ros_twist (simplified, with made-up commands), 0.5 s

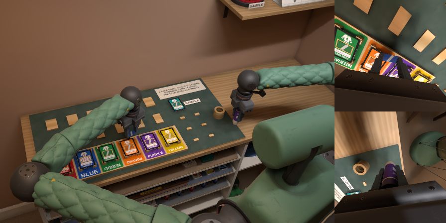R 508 -342 122, 0 0 -100, -98 22 0, 29. L 721 87 68, 1 -1 -100, 13 -99 1, 37. Base. Camera -132 600 1163, 55 -46 -69, -58 -81 7

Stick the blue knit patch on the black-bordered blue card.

right_twist: {linear: {x: 0.000, y: 0.000, z: 0.000}, angular: {x: 0.00, y: 0.00, z: 0.00}}
right_gripper: {position: 0.021}
left_twist: {linear: {x: -0.002, y: 0.233, z: 0.000}, angular: {x: 0.01, y: 0.00, z: -0.35}}
left_gripper: {position: 0.036}
cmd_vel: {linear: {x: 0.000, y: 0.000}, angular: {z: 0.000}}
